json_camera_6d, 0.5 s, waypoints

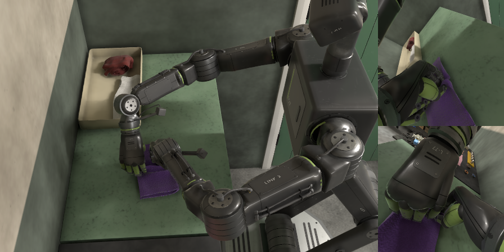R -150 141 1335, 9 67 73, 6 73 -68, 5, tips 17 28 124, 21 47 125, 5 49 124, -13 47 122, -28 49 109. L -73 124 1351, -11 67 74, 6 75 -66, 2, tips 18 -37 121, 21 -57 122, 3 -51 126, -13 -53 122, -28 -54 109. Base. Camera 1959, 0 -68 -74
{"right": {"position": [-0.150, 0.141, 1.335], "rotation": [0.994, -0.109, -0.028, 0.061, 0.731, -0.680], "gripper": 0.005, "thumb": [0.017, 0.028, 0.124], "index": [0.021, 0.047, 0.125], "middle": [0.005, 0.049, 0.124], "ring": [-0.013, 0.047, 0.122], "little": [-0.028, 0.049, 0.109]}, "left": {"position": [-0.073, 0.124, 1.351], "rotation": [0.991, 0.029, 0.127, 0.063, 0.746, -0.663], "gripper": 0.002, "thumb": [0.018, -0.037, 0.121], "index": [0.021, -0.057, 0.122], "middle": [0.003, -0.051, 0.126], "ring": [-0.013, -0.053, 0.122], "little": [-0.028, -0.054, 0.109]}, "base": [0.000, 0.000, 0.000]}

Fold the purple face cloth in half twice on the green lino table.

{"right": {"position": [-0.150, 0.137, 1.331], "rotation": [0.993, -0.110, -0.031, 0.060, 0.734, -0.676], "gripper": 0.000, "thumb": [0.020, 0.070, 0.105], "index": [0.018, 0.027, 0.114], "middle": [0.005, 0.036, 0.119], "ring": [-0.013, 0.047, 0.122], "little": [-0.027, 0.049, 0.109]}, "left": {"position": [-0.072, 0.122, 1.345], "rotation": [0.993, 0.024, 0.120, 0.063, 0.741, -0.668], "gripper": 0.000, "thumb": [0.020, -0.068, 0.107], "index": [0.020, -0.043, 0.118], "middle": [0.005, -0.037, 0.119], "ring": [-0.013, -0.048, 0.122], "little": [-0.027, -0.050, 0.109]}, "base": [0.000, 0.000, 0.001]}
